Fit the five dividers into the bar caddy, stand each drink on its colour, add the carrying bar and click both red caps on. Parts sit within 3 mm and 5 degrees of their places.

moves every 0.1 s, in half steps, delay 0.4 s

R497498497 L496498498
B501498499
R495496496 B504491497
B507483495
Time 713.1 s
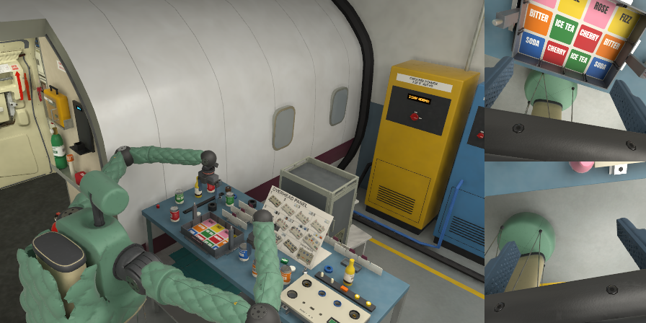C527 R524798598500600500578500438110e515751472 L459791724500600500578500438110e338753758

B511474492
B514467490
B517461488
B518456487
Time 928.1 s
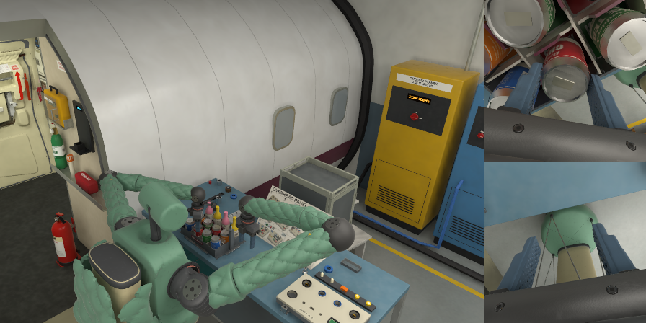C527 R510801630500600500570500429060e583711533 L445839711500600501499501400051e321778733

L501498498500500500510
L501498498500500500509
hold
hold
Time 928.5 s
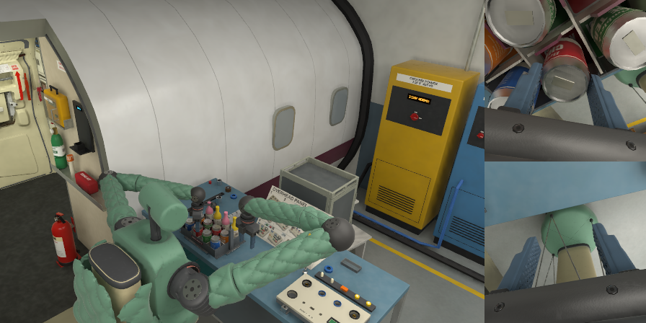C527 R510801630500600500570500429060e583711533 L445839711499600500499500400051e321779732

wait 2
L499478497
L496458498
L486448511
L471448529
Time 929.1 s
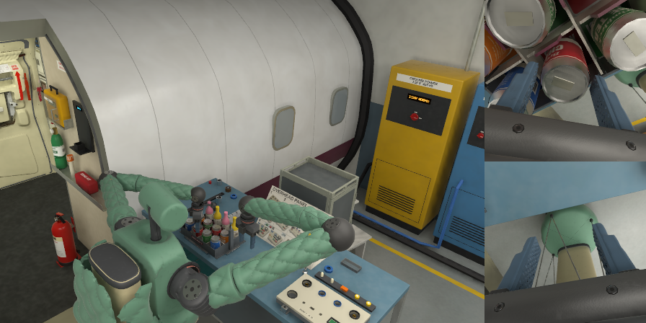C527 R510801630500600500570500429060e583711533 L445840711499600500499500400060e321779733

L456466544
L449488549500500500503
L457496542
L471498531
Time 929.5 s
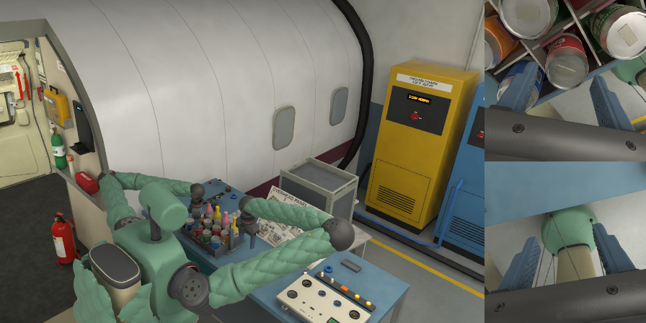C527 R510801630500600500570500429060e583711533 L444833712499600500499500400060e319777732

L486498516
hold
hold
hold
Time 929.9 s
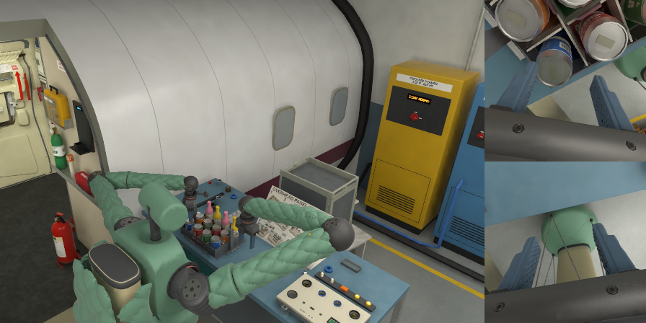C527 R509801630500600500570500429060e583711533 L434829722500600500499500400063e308776725

hold
hold
hold
L499522497501500498500
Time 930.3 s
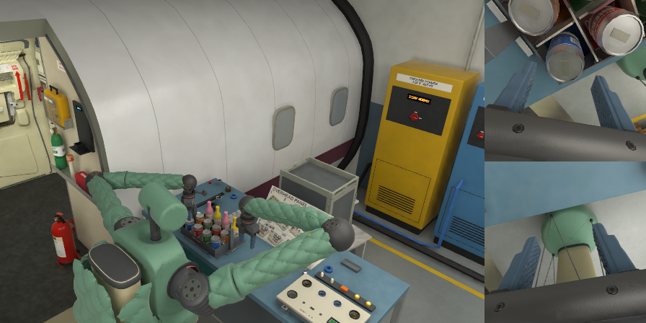C527 R510801630500600500570500429060e583712533 L432829725500600500499500400063e306776724

L499546497
L499544497
L502530496
L501516498
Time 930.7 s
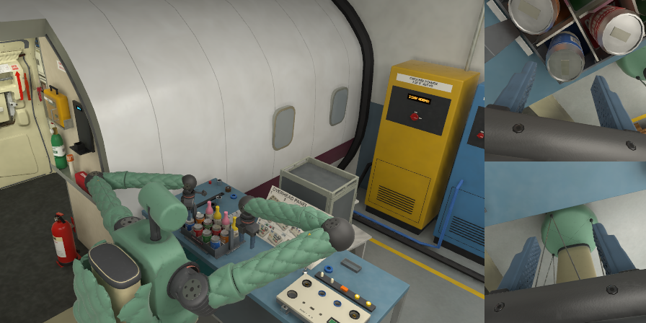C527 R510801630500600500570500429060e583711533 L432829725500600500499500400063e306776724

L499506497
hold
L500498496
L500498496500500500482
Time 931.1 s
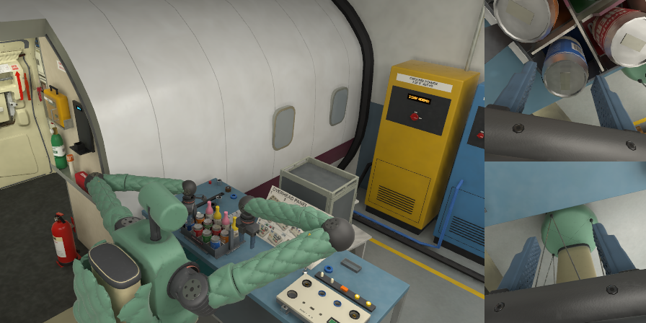C527 R510801630500600500570500429060e583711533 L432838725500600500499500400063e306778724

hold
hold
hold
L501496498
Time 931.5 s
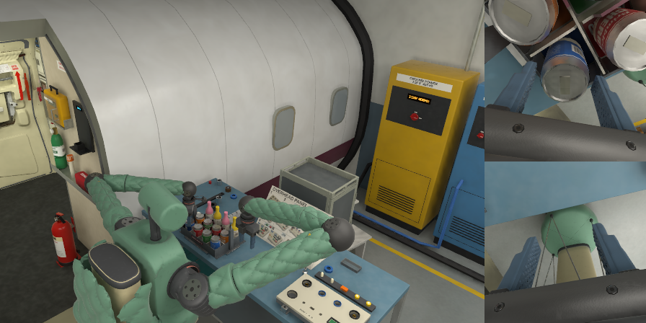C527 R510801630500600500570500429060e583711533 L432840725500600500499500400063e306778724

L501492498500500500492
L500488496
L501490494
L502496492
L501500494
L500502496
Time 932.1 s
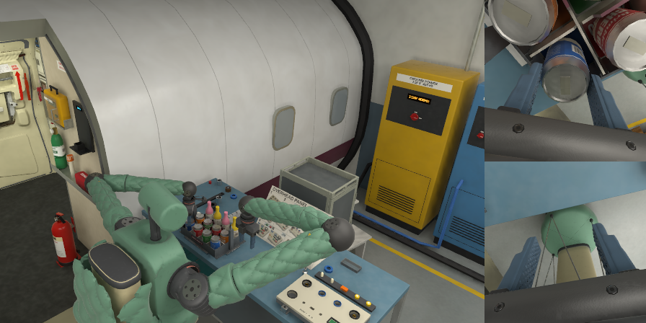C527 R510801630500600500570500429060e583711533 L432839725500600500499500400051e306778724

hold
L499498497500500500510
L499498497500500500509e510494507
hold
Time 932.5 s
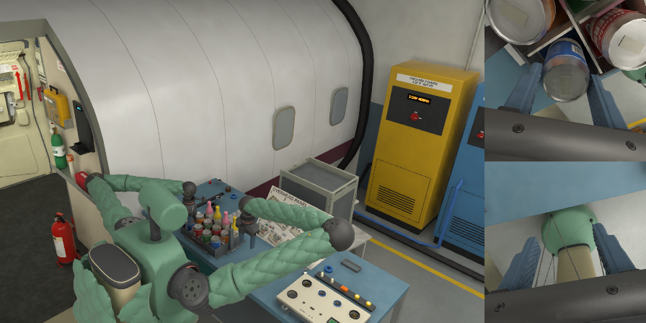C527 R510801630500600500570500429060e583711533 L432839724500600500499500400051e306778724

hold
hold
hold
L501474498
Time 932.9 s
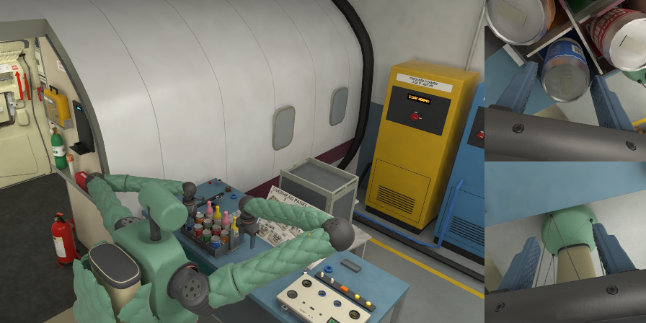C527 R510801630500600500570500429060e583711533 L432840724500600500499500400060e306777724

L501448498
L501422498502496501500
L501406503500492500500
L505410528500484500500
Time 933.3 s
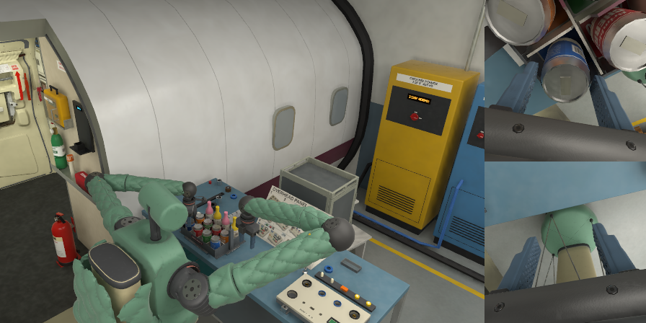C527 R510801630500600500570500429060e583711533 L432839724500600500499500400060e306777724

L509426557500478500504
L514446581500474500500
L513470592500472500500
L514482599502472501500
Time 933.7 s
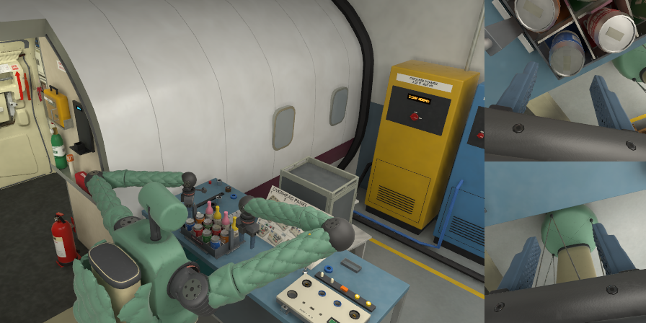C527 R510801630500600500570500429060e583711533 L432822725501600500504500400060e306775724

L514490599502472501500e537494519
L516494595502474501500
L516494595502474501500
L514498599502472501500
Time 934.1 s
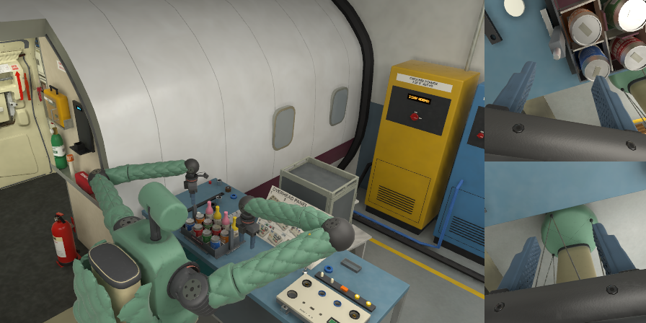C527 R510801630500600500570500429060e583711533 L435813744500600499524499403064e310773727

L516498600503472499500
L515500597503474499500
L515502597502472501500e555496523
L514508594502472501500
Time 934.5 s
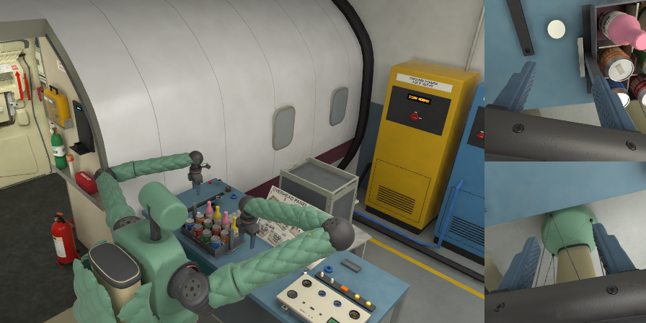C527 R510801630500600500570500429060e583711533 L438812766500600499543499410064e317772730

L515512584503476499500
L510522560503482499500
L504526535502486501500
L502516514
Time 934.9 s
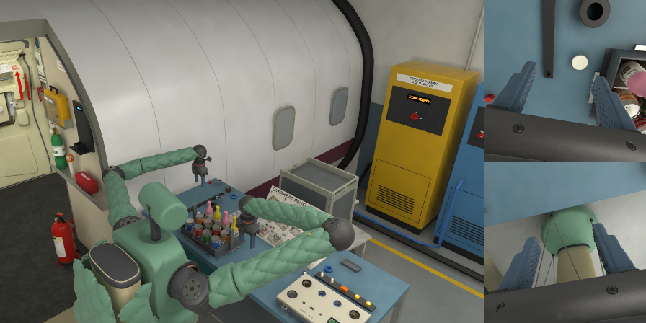C527 R510801630500600500570500429060e583711533 L442813789500600499561500421064e326772735

L501502503
hold
hold
L503520499501500498482
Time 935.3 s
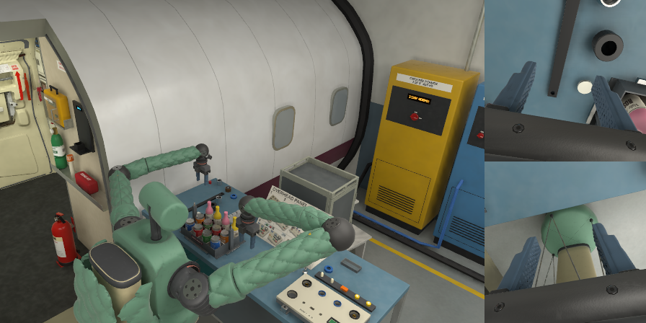C527 R510801630500600500570500429060e583711533 L443818801500600499571500430064e333773738

L504546502
L505566504
L508576506e524516509
L509586504
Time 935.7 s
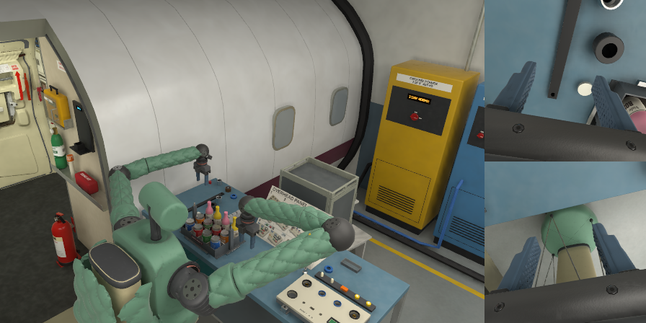C527 R510801630500600500570500429060e583711533 L444819801500600500571500430064e334774738

L507580503
L504584500
L503580499
L501560498
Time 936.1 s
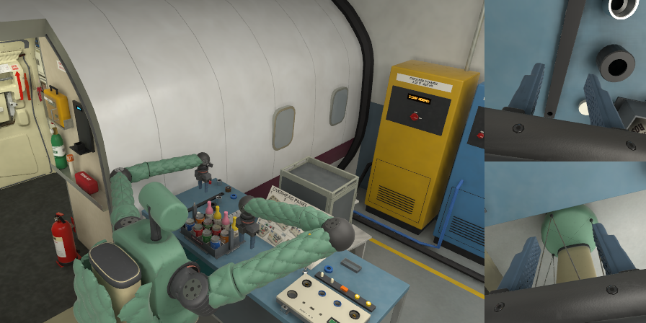C527 R510801630500600500570500429060e583711533 L445835803500600500571500430046e335777738

L499532497
L499514497
L499504497
hold
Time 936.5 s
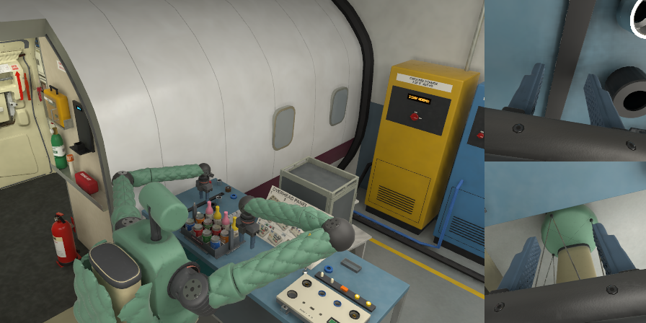C527 R510801630500600500570500429060e583711533 L446854803500600500571500430046e337783739

hold
L501496498500500500468
hold
L500496496
